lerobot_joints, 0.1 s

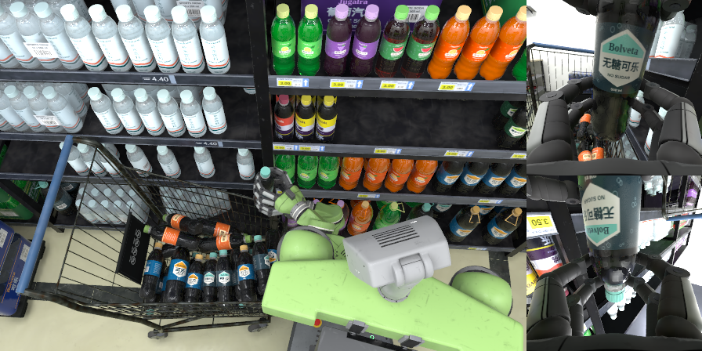R joints -67 -11 60 64 -15 -31 -56, 381 395 1129, 55 84 -3, -83 55 10, 54, tips 18 -35 146, 18 34 145, -18 19 146, -18 -19 146. L joints -8 -8 -3 111 -62 -114 -147, 377 407 1010, 6 99 15, 99 -7 9, 56, tips 18 38 146, 18 -34 146, -18 -38 146, -18 33 146. Torso joints 711. Base. Camera -257 151 2432, 44 17 -88, 27 -96 -5
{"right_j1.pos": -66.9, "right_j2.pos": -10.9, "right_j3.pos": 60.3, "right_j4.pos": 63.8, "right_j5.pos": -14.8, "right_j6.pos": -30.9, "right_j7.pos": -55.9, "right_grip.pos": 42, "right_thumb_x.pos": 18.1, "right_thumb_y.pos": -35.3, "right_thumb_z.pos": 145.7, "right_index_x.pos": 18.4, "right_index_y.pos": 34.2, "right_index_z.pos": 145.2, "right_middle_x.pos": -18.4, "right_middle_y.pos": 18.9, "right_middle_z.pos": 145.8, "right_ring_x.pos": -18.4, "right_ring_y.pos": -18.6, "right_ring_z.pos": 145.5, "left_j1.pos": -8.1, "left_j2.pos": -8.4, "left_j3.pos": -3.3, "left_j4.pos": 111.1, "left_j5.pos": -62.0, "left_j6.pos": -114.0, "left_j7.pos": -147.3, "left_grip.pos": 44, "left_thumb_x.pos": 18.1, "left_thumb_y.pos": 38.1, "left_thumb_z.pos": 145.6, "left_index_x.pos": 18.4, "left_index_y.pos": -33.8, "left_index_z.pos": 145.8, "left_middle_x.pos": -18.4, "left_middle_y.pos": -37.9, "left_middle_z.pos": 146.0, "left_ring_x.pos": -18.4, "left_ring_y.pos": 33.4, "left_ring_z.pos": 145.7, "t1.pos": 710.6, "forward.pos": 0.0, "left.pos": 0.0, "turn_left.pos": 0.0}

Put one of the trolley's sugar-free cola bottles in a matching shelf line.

{"right_j1.pos": -67.0, "right_j2.pos": -10.8, "right_j3.pos": 60.4, "right_j4.pos": 64.0, "right_j5.pos": -15.0, "right_j6.pos": -30.9, "right_j7.pos": -55.7, "right_grip.pos": 31, "right_thumb_x.pos": 18.1, "right_thumb_y.pos": 1.5, "right_thumb_z.pos": 131.8, "right_index_x.pos": 18.4, "right_index_y.pos": -15.3, "right_index_z.pos": 122.3, "right_middle_x.pos": -18.4, "right_middle_y.pos": -24.1, "right_middle_z.pos": 117.8, "right_ring_x.pos": -18.4, "right_ring_y.pos": 24.4, "right_ring_z.pos": 117.3, "left_j1.pos": -8.1, "left_j2.pos": -8.4, "left_j3.pos": -3.2, "left_j4.pos": 111.3, "left_j5.pos": -61.8, "left_j6.pos": -114.0, "left_j7.pos": -147.9, "left_grip.pos": 33, "left_thumb_x.pos": 18.2, "left_thumb_y.pos": 1.7, "left_thumb_z.pos": 133.6, "left_index_x.pos": 18.4, "left_index_y.pos": 14.1, "left_index_z.pos": 123.8, "left_middle_x.pos": -18.4, "left_middle_y.pos": 15.0, "left_middle_z.pos": 123.9, "left_ring_x.pos": -18.4, "left_ring_y.pos": -13.0, "left_ring_z.pos": 124.3, "t1.pos": 710.8, "forward.pos": 0.0, "left.pos": 0.1, "turn_left.pos": 0.0}
